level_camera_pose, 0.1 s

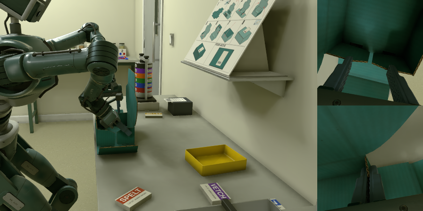R -113 408 1115, 68 71 17, 24 -1 -97, 2. L -214 381 1327, 6 100 2, -97 6 -24, 59. Base. Camera 464, 1 26 97, 100 -2 0
R472602529568571517524499403002 L447595582506600502403506476059 B500500500

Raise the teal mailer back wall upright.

R473602529569570516524499403000 L448597583500600500403500476059
